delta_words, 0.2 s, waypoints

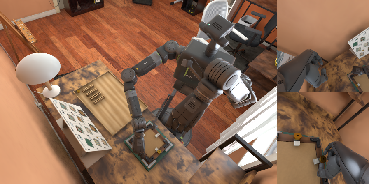R 105 1096 329, 1 100 0, 10 0 -100, 18, tips 16 24 107, 17 70 108, 7 44 73, -10 40 64, -22 40 56. L 175 524 259, 0 100 0, 75 0 66, 6, tips 17 -32 106, 18 -62 108, 6 -43 74, -10 -41 66, -22 -39 59. Base. Camera 1145, 7 81 59, 100 -8 0

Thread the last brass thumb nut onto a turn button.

R right 0 close 1t500500500i500500500m500500501r500500502l500500502 L right 0 close 1t500500501i500500500m500500500r500500500l500500500 B500500500
